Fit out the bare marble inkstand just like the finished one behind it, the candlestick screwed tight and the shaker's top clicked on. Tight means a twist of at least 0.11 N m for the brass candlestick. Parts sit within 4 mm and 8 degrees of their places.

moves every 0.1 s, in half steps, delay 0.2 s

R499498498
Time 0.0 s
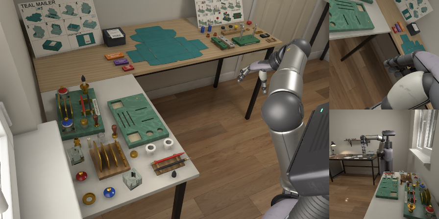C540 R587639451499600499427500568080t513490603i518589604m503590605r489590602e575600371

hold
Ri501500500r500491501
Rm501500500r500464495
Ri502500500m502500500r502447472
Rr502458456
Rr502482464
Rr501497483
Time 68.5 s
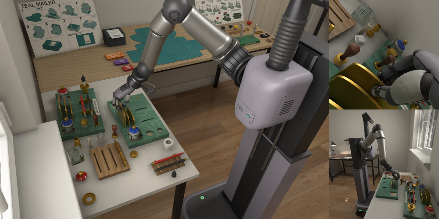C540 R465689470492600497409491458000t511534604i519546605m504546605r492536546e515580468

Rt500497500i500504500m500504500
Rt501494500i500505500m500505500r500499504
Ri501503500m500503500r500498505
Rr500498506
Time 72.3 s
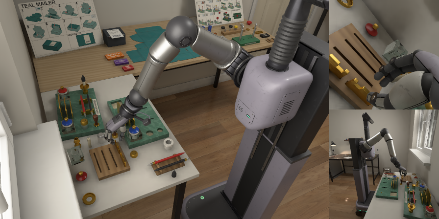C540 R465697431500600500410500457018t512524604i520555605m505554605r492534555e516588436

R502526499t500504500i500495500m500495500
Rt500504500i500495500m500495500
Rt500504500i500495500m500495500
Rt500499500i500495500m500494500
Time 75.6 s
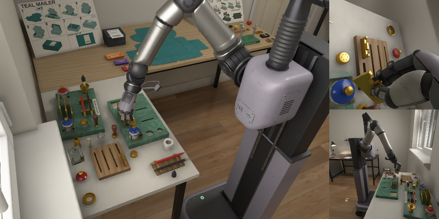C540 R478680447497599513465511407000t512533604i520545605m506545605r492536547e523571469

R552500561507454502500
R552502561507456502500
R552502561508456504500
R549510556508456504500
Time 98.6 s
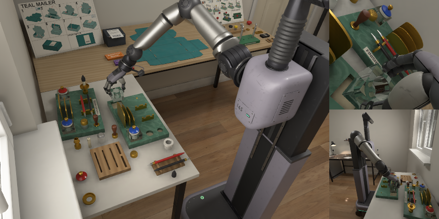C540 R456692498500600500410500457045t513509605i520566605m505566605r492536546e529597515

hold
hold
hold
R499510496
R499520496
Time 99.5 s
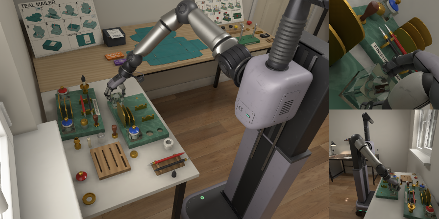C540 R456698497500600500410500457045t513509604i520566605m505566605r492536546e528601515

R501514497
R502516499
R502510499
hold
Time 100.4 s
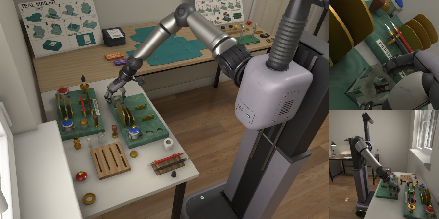C540 R456701497500600500410500457045t513509605i520566605m505566605r492536546e527604516

hold
R500500500
hold
hold
hold
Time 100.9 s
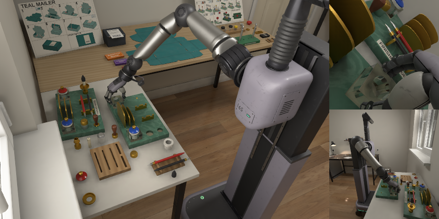C540 R456701497500600500410500457044t513509604i520566605m505566605r492536546e527604516

Rt500511499i500495500m500494499
Rt501500500i500499500m500499500
Rt500498500i500501500m500501500
Rt500498500i500503500m500503500
Rt500497500i500504500m500504500
Rt500494500i500507500m500508500r500499502
Rt499497500r500498505
Rm500504500r500498505
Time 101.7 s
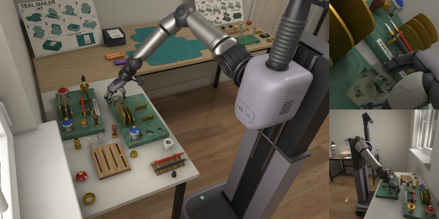C540 R456702497500600500410500457052t513505605i520570605m505570606r492536546e527604516

Rr500499505
Rr500500504
Rr500500503
Rr500500502
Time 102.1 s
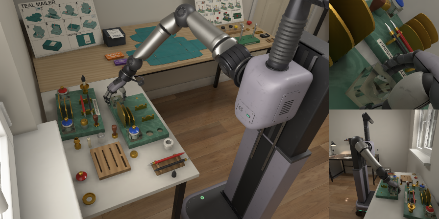C540 R456701497500600500410500457060t513503604i520575605m506576606r492534553e527604516

R501480497500498500500
R501448497
R495428483
R482428455500498500500
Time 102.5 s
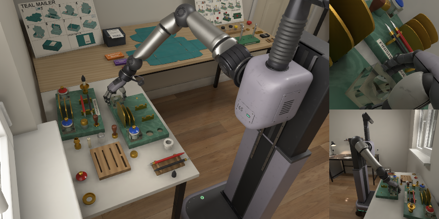C540 R456698497500600500410500456060t513503604i520575605m506576606r492534555e528602515

R466448425500496500500
R453472401500494500500
R446492387500494500500t500508500i500495500m500492500
R446500380500494500500t500511500m500490500
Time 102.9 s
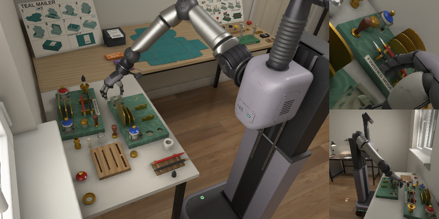C540 R450688486500600500411500455060t513503604i520575605m506576606r492534555e523594507

R446500379500494500500t500505500i500495500m500495500
R446498380500494500500t500504500i500495500m500496500
R446500380t500503500i500495500
R446500380498494501500t500504500i500498500m500496499
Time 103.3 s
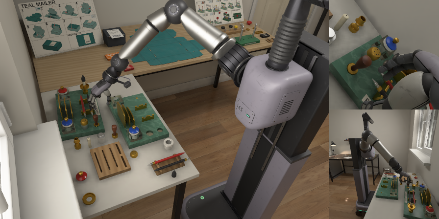C540 R440688465501600501413501451045t513511605i520569605m505567606r492534555e512594491

R446502380t500502500i500498500m500499500
R446502380499494503500t500505499i500496499m500497499
R456516396501494502500t500499500i500499500m500501500
R471536425t500499500m500501500
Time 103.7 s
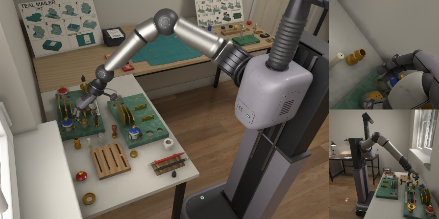C540 R431689447501600500414501449038t513514605i520566605m505565605r492534555e505600473

R486542460500496500500
R495528485
hold
hold
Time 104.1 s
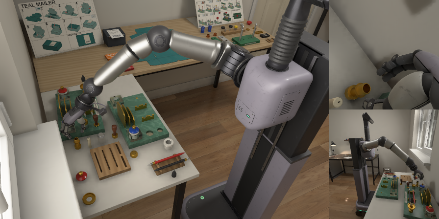C540 R425695434501600501416501446038t512514604i520565605m505565605r492534555e502608465

hold
hold
hold
hold
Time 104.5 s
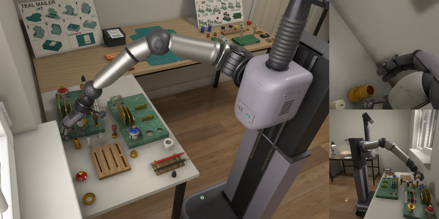C540 R425695434501600500416501446038t512514604i520565605m505565605r492534555e502609465

R502496499
hold
R502496499
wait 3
R502518499
R501538502
R501556502
R501558502t500504500i500496500m500496500
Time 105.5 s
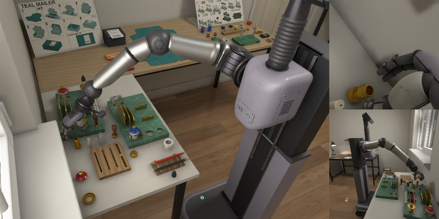C540 R425697434500600500416501446038t512514604i520565605m505565605r492534555e501611465

R502552499t500505500i500495500m500495500
R502542499i500495500m500495500
R504526499t500504500i500495500m500495500
Rt500504500i500495500m500495500
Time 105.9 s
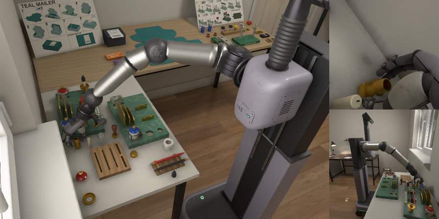C540 R425708434501600500416501446030t513518604i520560605m505560605r492534555e500620465

Rt500504500i500495500m500495500
R502498499t500499500i500495500m500495500
Rm500497500
Rt500505499i499498499m500499499
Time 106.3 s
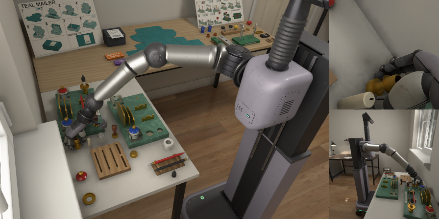C540 R425709434500600500416501446022t513521605i520556606m505556605r492534555e500621465

R502496499t501512498i499498499m500499499r500500498
R502480499t501515497i499497499m500497499
R502456499499494503500t501512497i499495499m500496498r500500497
R502420499499482503500t501511497i499493498m499493497
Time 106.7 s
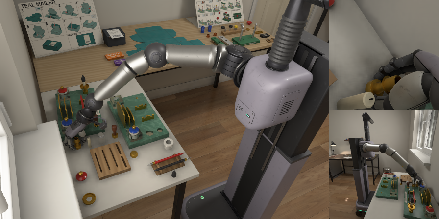C540 R425709434501600500416501446020t513522604i520555605m506555605r492534554e500620465

R506396505500470500500r500500498
R517394520500460500500m500494498r500500498
R531410541500456500500e518444566
R550436568500456500500r500500498e526450584
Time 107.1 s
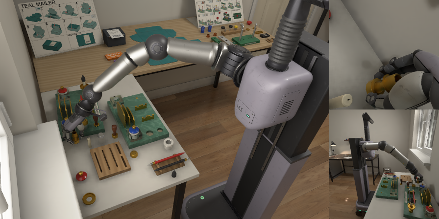C540 R425696435500600500423500436019t513522604i520555605m505555605r492534551e502610471

R564458587500456500500e532464597
R572472599500456500500r500501498
R575478602499456498500
R575478602501458497500
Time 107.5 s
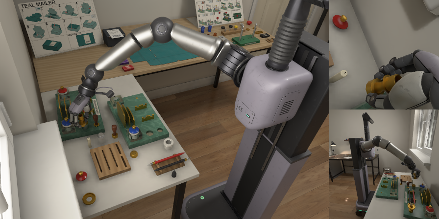C540 R435684450499600500446500416020t513522604i520555605m506555605r492534549e507603487

R575478602502458499500
R576480604500458500500r500501499
R578480604500456500500
R576480604501456497500
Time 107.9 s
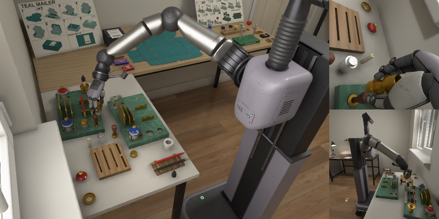C540 R447681466499600500467500406020t513522604i520555605m506555605r492535548e517601504

R576480604501456497500
R576482604501458497500
R578482604501458497500e542490533
R575486602502458499500e526470511
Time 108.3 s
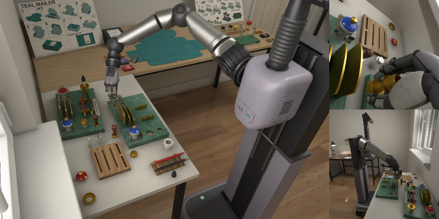C540 R461678484499600499494499400020t513522604i520555605m506555605r492536547e527604516

R570492598502456499500e512460492
R559514582502456499500e499482490
R545540564502456499500e486516496
R527574540502456499500
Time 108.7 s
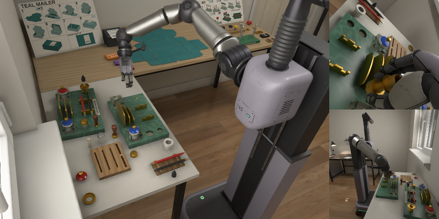C540 R474676502499600499521499402020t513522604i520555605m506555605r492536547e531599517

R515594521502458499500
R507590508502466499500
R505572503502474499500
R502542499
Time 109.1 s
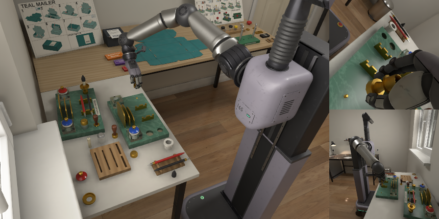C540 R478690509500600499546500411020t513522604i520555605m506555605r492536547e526609517

hold
hold
hold
hold
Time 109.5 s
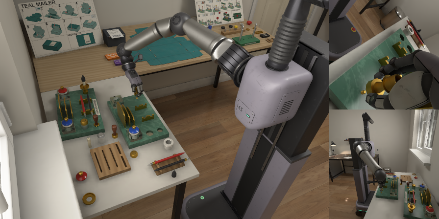C540 R478697509500600500553500415020t513522604i520555605m506555605r492536547e523613515

hold
hold
R503498497
hold
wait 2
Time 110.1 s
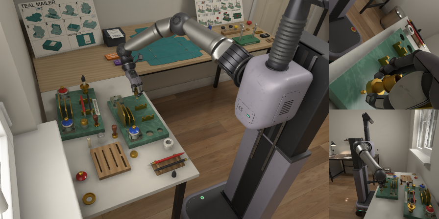C540 R479697509500600500553500415020t513522604i520555605m506555605r492536547e524613515

R501510502
R501520504
R501522504
R501516502
R501510497
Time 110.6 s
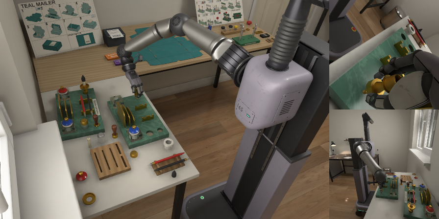C540 R479700509500600500553500415020t513522604i520555605m506555605r492536547e522615515

R501510497
hold
hold
hold
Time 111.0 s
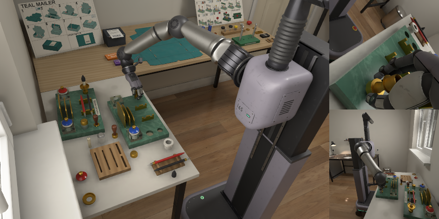C540 R478703510500600500553500415020t513522604i520554605m506555605r492536547e521616514

Rt500514496m499493498
R502498499500506500500t501521493i499490497m499490496
R502498499500534500500t502523493i499489497
R502498499500568500500m500489496e537484531
R501498497500592500500
